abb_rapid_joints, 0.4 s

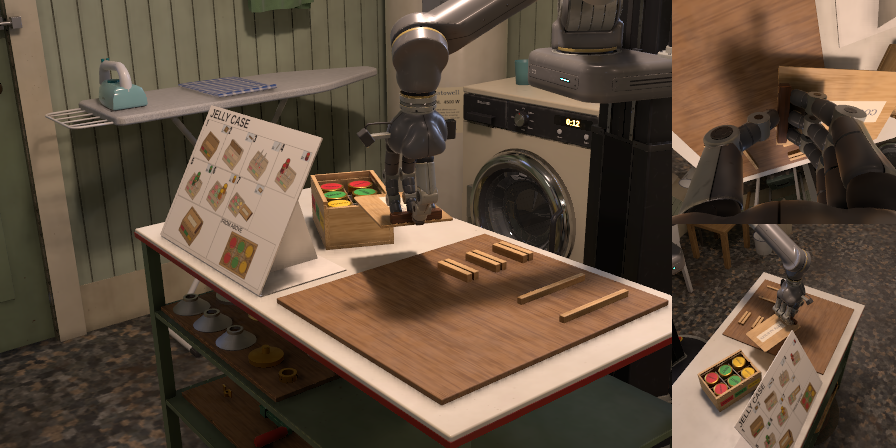R joints -65 66 -55 78 29 77 77, 594 343 155, -1 -9 -100, -7 -99 9, 9, tips 0 -18 175, 30 15 178, 0 15 177, -30 15 178. Torso joints 835. Base. Camera 1110 1615 610, -27 -91 -33, -95 29 -4
MoveAbsJ [-65.0,66.3,-54.5,77.8,28.6,77.2,77.3], vmax, fine, tool0;
g_MoveTo 9.3;
Set_thumb [0.0,-17.8,174.7];
Set_index [30.3,14.8,177.8];
Set_middle [0.0,14.8,177.5];
Set_ring [-30.3,14.5,177.9];
Set_torso [835.3];
Set_base [0.0,0.0,0.0];

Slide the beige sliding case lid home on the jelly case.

MoveAbsJ [-58.3,69.0,-55.8,73.0,28.9,80.0,76.0], vmax, fine, tool0;
g_MoveTo 0.0;
Set_thumb [0.0,0.4,166.9];
Set_index [30.3,3.5,173.5];
Set_middle [0.0,5.3,173.6];
Set_ring [-30.3,3.8,173.7];
Set_base [0.2,0.0,0.0];
